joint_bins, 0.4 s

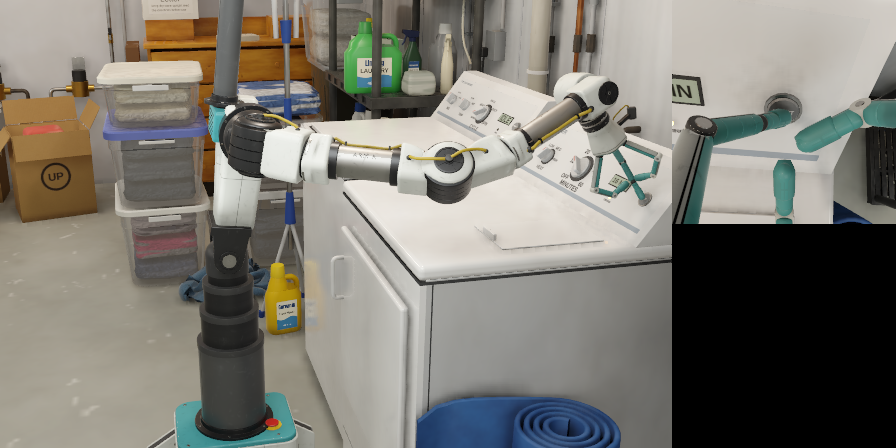R joints 87 27 -41 51 -137 81 -57, 900 -270 1007, 59 -4 -81, -34 -92 -20, 9, tips 0 1 200, 14 8 146, -13 8 146. Torso joints 263. Base. Camera -134 -1782 1515, 21 92 -32, 98 -22 0

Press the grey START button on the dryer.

130 142 134 170 133 162 143 15 128 130 127 128 128 128 128 128 128 128 128 128 128
